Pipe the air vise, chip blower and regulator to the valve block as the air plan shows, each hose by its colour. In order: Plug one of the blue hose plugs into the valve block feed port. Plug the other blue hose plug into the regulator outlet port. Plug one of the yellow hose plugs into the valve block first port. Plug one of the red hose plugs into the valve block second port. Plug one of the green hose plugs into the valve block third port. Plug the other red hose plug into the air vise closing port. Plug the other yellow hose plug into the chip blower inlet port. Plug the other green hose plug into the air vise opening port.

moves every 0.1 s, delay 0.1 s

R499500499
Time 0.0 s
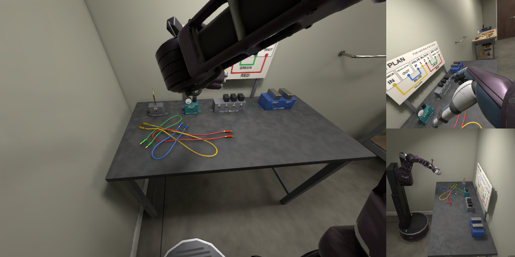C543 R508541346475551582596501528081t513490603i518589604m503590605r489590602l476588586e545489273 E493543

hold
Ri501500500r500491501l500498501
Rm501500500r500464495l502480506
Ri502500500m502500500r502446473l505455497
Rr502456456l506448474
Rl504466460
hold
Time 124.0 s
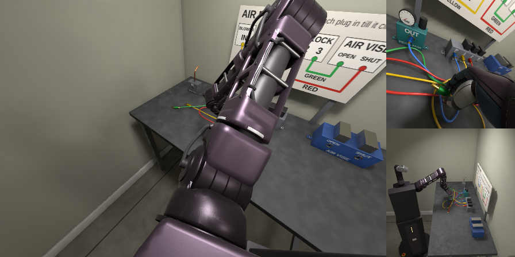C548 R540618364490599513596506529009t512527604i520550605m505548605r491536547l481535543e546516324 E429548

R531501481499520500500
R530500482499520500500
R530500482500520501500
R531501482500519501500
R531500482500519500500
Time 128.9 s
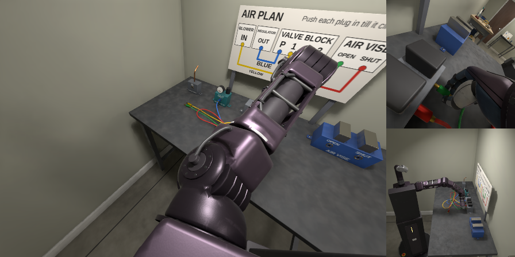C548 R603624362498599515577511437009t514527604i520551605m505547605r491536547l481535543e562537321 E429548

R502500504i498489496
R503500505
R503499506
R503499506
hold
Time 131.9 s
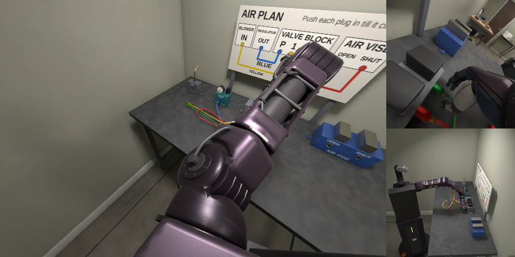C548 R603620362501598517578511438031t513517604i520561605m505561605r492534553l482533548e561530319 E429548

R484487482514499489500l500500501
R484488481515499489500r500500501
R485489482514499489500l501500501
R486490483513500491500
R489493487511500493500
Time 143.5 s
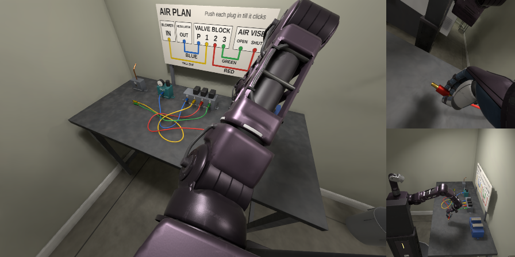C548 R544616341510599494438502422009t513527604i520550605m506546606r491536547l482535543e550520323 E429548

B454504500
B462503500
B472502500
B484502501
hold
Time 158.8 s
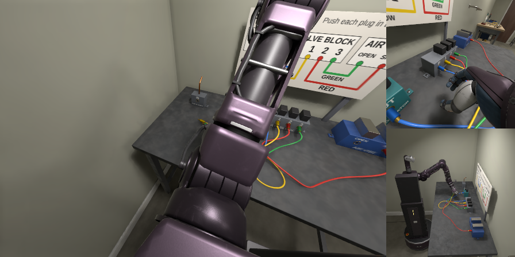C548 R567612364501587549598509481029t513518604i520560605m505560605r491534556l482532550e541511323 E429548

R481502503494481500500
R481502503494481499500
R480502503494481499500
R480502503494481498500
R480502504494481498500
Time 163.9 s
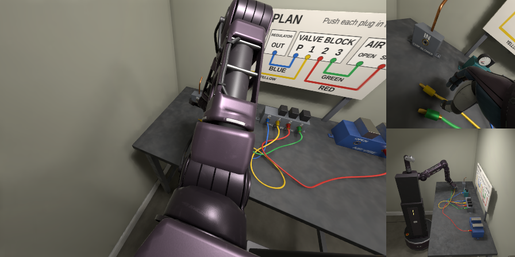C548 R522625377489599506558501582029t513519604i520560605m505560605r491534556l483533550e527519334 E429548

R500499499
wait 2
R494505502
R490510506
R488513508500501499500
R488513507
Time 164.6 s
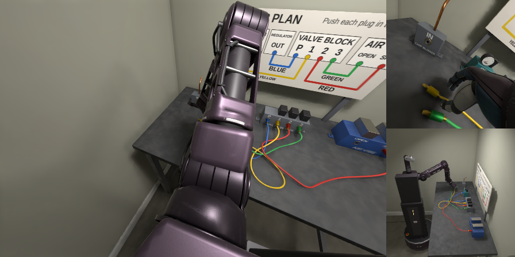C548 R519629380490599506558501581029t513519604i520560605m505560605r491534556l483533550e526523336 E429548

R491511505500501500500
R495510502
R498508500
R499508499
hold
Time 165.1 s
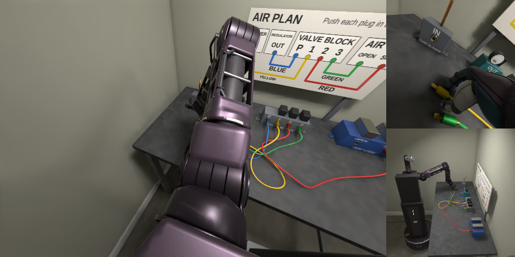C548 R517633381489599506559502581029t513519604i520560605m505560605r491534556l483533550e526528339 E429548

hold
hold
Rt500504500i500497500m500495500
hold
Ri500497500m500495500
Rt500503500i500497500m500495500
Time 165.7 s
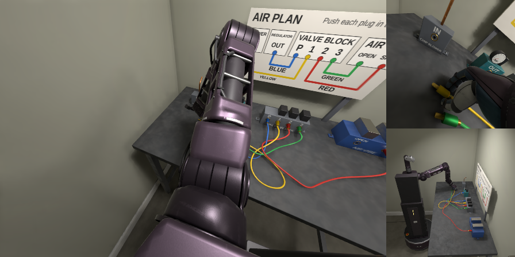C548 R517634381489599506559502581021t513522604i520557605m505555605r491534556l483533550e526529339 E429548

Rt500503500i500497500m500495500
Ri500497500m500495500
Rt500503500i500497500m500495500
Rt500503500i500496500m500495500
R500500499t500503500m500495500
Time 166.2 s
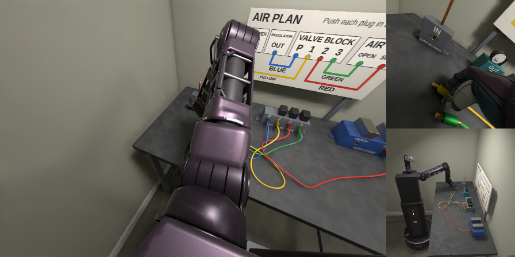C548 R517634381489599506559502581013t513525604i520553605m505549605r491534556l483533550e526529339 E429548

Rt500498500i500496500m500501500
Ri500496500m500501500
Rt500503499i500500499m500498499
Rt501512497i499499499m500494498r500500498l500500499
Rt502518495i499496498m499492497l500500498
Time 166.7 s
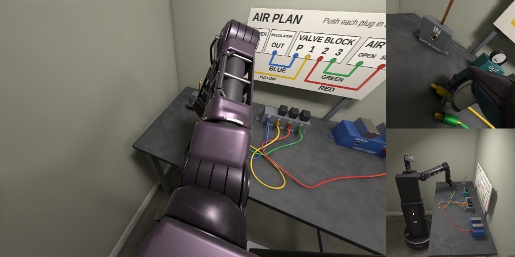C548 R517634381489599506559502581011t513525604i520551605m506547605r491534556l482533550e526529339 E429548

Rt501516495i499494498r500500497
Rt501515495m499492496l501500498
Ri499493498r500500498l501500498
Rt501515495r500500498
Rr500500498l500500498
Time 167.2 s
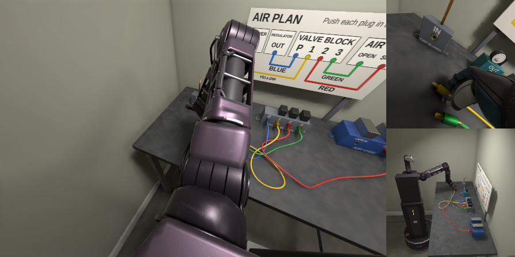C548 R517634381489599506559502581009t513527604i520551605m505547605r492534552l483533546e526529339 E429548

R499498499t501516494m500491496r500500498l500500498
R499489499t501517494i499492497r500500498
R498477500500501500500r500500498l500501498
R493465500500505500500
R488459500500509500500e478467486
R486466500500514500500r500501499l500501499
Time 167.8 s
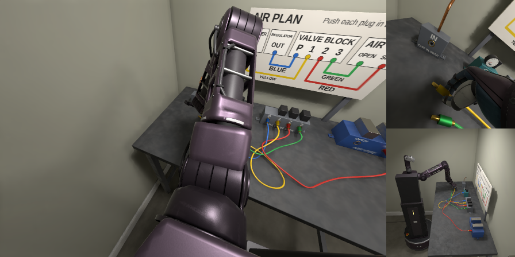C548 R515624381489599506562502578009t513527604i520550605m506547605r492533549l482534544e522518335 E429548

R485478500499517500500
R486490501499519501500
R488497501499519501500
R489499500499519501500r500501499
R489499499499519501500
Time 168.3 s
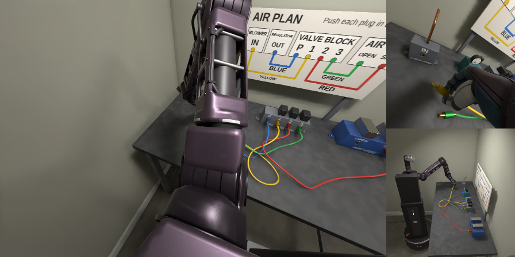C548 R509616382491599508583503556009t513527604i520550605m506547605r492534548l482535543e514515334 E429548

R489499499499518502500
R491500499499516502500
R493500500500513501500
R495500500500509500500r499501499
R496500499500505500500
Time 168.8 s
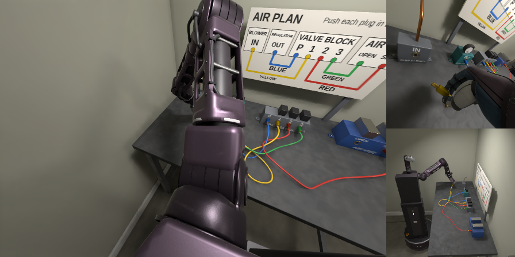C548 R505616382491599510595506531009t513527604i520550605m507547605r492535547l482535543e512519337 E429548

R498499499
hold
hold
hold
hold
R501500499 B501500500
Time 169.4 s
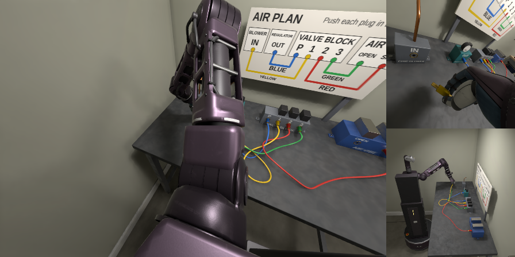C548 R504616382491599510596506528009t513527604i520550605m507547605r491536547l482535543e512519337 E429548

R502500498 B502500500
R503499497 B504500500
R504499497 B505499500
R505499496 B507499500
R507500496 B509499500
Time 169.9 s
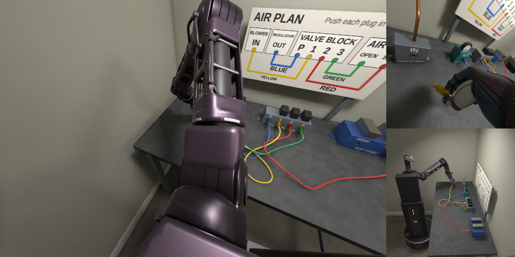C548 R506616381491599510596506528009t513527604i520550605m507547605r491536547l482535543e513518336 E429548

R509499495 B510499500
R509499494 B511499500
R511499493 B512499499
R512500493 B514498499
R512500493 B514498500
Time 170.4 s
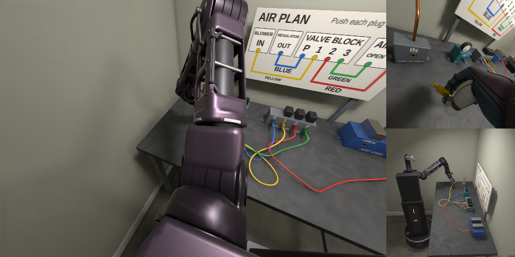C548 R512616378491599510596506528009t513527604i520550605m507547605r491536547l482535543e516516335 E429548

R513500493 B515498500
R514499492 B516498500
R515498491 B517498500
R515499491 B517498500
R515500491e501495497 B517498499
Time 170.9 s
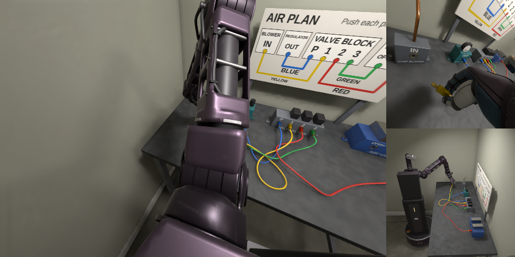C548 R519615375491599510596506528009t513527604i520550605m507547605r491536547l482535543e517513333 E429548

R515500492 B517498499
R516499492 B518499500
R515499491 B518499500
R515499491 B517498500
R515499492 B516498499
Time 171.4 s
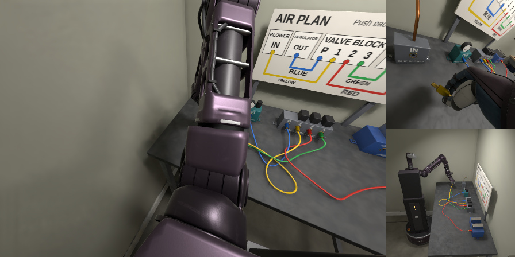C548 R527616371491599510596506528009t513527604i520550605m507547605r491536547l482535543e519511331 E429548

R515500493 B515498500
R513500492 B515498500
R512499492 B514498500
R511499493 B514499499
R511499494 B512499499
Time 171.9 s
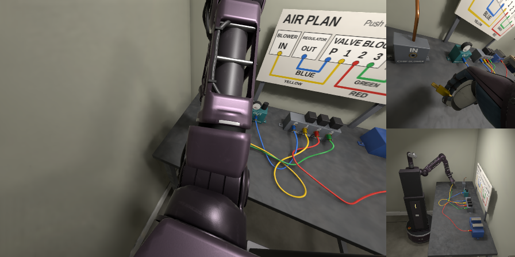C548 R534616367491599510596506528009t513527604i520550605m507547605r491536547l482535543e520510329 E429548

R509499494 B511499500
R508500495 B509499500
R507500496 B508499500
R506500496 B506499500
R504499496 B505499500
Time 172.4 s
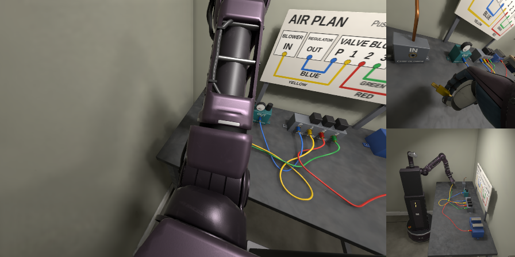C548 R538616366491599510596506528009t513527604i520550605m507547605r491536547l482535543e522509329 E429548

R503499497 B503500500
B502500500
hold
hold
R499500499500501500500
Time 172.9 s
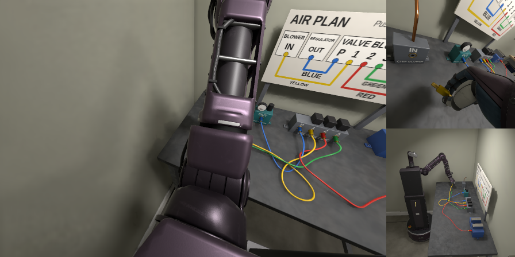C548 R539616365491599510596506528009t513527604i520550605m507547605r491536547l482535543e522509329 E429548

R497500499500504500500
R494501499500507500500
R491501500500511501500
R489502501500514501500
R488503500500517501500
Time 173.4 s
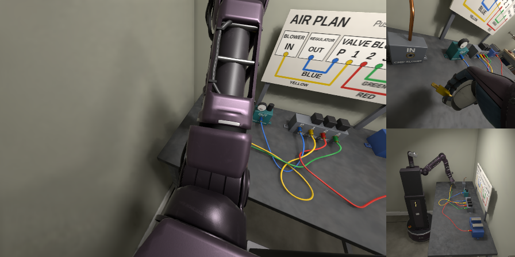C548 R536616365492599511599507514009t513527604i520550605m507547605r491536547l482535543e521510330 E429548

R486503500500518501500
R486503500500518501500
R486503500500518501500
R487503501501519502500
R487505502501518502500
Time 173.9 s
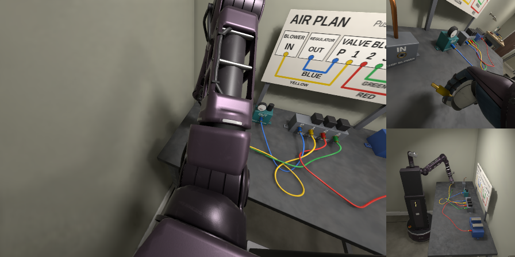C548 R530618366494599514598509482009t513527604i520550605m507547606r491536547l482535543e521515333 E429548

R491508508500516501500
R497512514500513501500
R504513521
R508512524501502500500
R509507522
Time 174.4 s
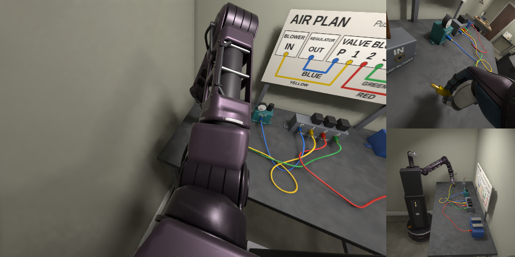C548 R529624374495599515593511464009t512527604i520550604m507547606r491536547l482535543e523524338 E429548

R508503518
R505500510500500500500
hold
hold
R499499499
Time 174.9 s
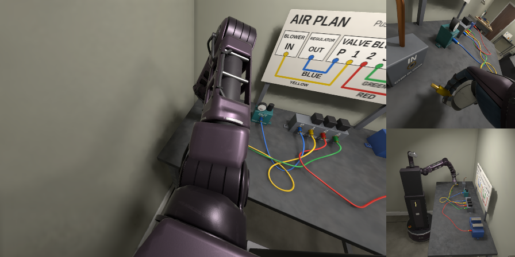C548 R532625379495599515593510464009t512527604i520550604m507547606r491536547l482535543e524528339 E429548

hold
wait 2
R502499506499503500500
R506499514498506501500
R508499520497507501500
R509499520497507501500
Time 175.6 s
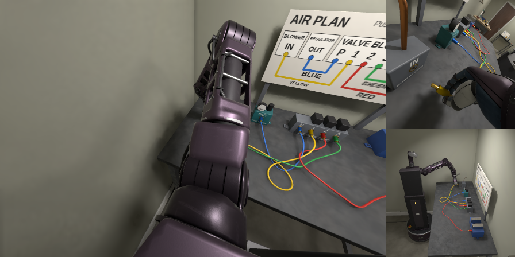C548 R533624383495599513591510459009t512527604i520550604m507547606r491536547l482535543e526532341 E429548

R508499518498506501500
R507499515498505501500
R505499511499503501500
R503499507
R502499504
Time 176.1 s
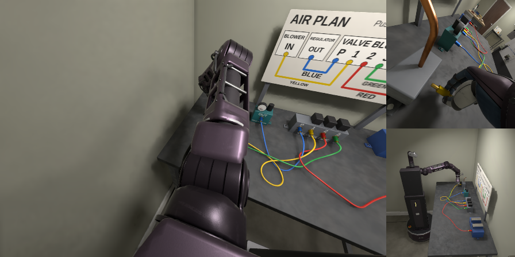C548 R537624391494599510587510451009t512527604i520550604m507547606r491536547l482535543e527541342 E429548

R502499503e497505502
R502499503e495505503
R501499504e497506502
Re499506502
R500499500500501500500
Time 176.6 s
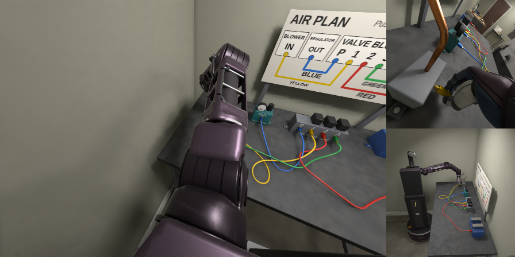C548 R538624393494599510587510451009t512527604i520550604m507547606r491536547l482535543e526542343 E429548

hold
hold
hold
R500500501t502519493i498492498m498489495
R501500503t503520492i498491497e496506502
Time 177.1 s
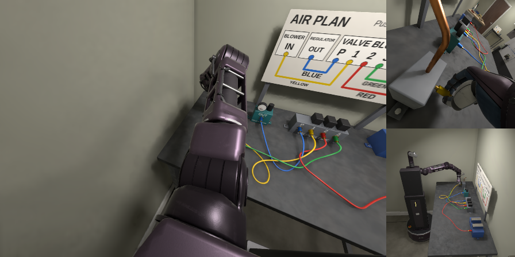C548 R538624394494599510586510451009t512527604i520550605m506547606r491536547l482535543e526543343 E429548

R502499504
R502498505m498488494
R502499506
R502499506e497507502
hold
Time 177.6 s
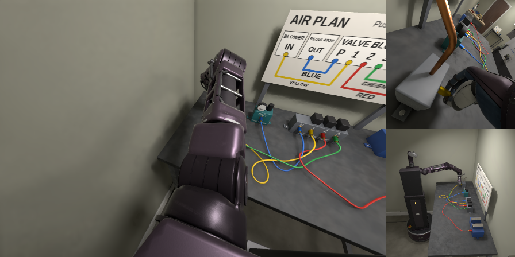C548 R539625396494599509586510451008t510528604i519550605m503548606r491536547l482535543e525545344 E429548

hold
R501499501
hold
hold
R500499504t506529486i498486494m501483490
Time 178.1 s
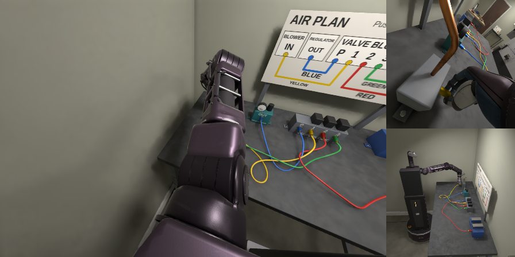C548 R539624396494599509586510451008t510528604i519550605m503548606r491536547l482535543e524545345 E429548

R501499507t508536480i498482492m501480488
R501500508i498481491m500479487e497511502
R502499510e495509501
R502499511t509536479m499478486e497510502
R502500510e499509501
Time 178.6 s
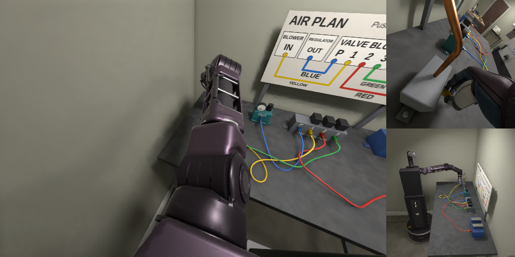C548 R540624399494599508586510450007t509530603i519550605m505548606r491536547l482535543e523550346 E429548

Re497504501
hold
hold
hold
hold
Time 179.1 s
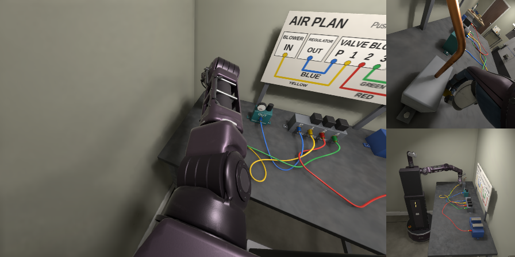C548 R540625399494599508586510450007t509530603i519551605m505549606r491536547l482535543e523551347 E429548

R500500505t508534481i497481492m499478487
R501499500t508531484i498482493m499479488
R500499497t507529486i498483494m499480490
R499499495t507528487i497484494m499481490
R498499495t506528487i495485494
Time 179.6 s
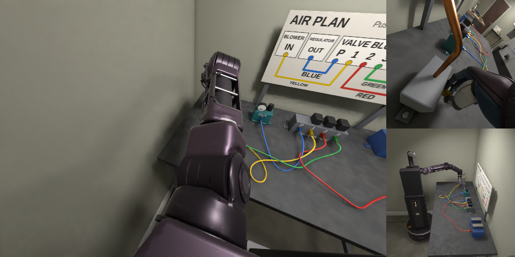C548 R540624397494599510586510450007t511529604i521550605m506548607r491536547l482535543e522545345 E429548

R498499495t505528488i496486494m498482490
R498499495t504520492i497491496m498489493r500500501l500500501
Rt502503498i499502499m499502497r500498505l500499502
R497500495t501492500i500509500m500511498l501498506
R497498494t500490500i500510500m501513499r500499507l500499504
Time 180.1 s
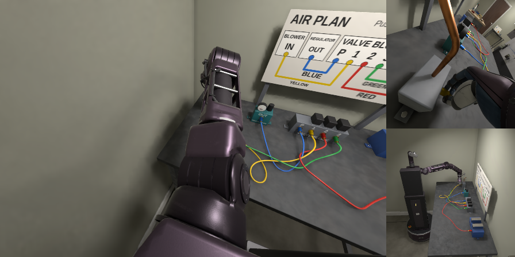C548 R539624396494599510586510451012t513527604i520553605m505551605r491534551l482533545e521543344 E429548

R497491492t499489500i499509500m500512500
R496484489502499499500t500495500i499504500m500505500l500500501
R494482486506498496500i500501500m500500501l501500501
R493484484510497494500t500501501
R492488483513497493500m500499500l500500501
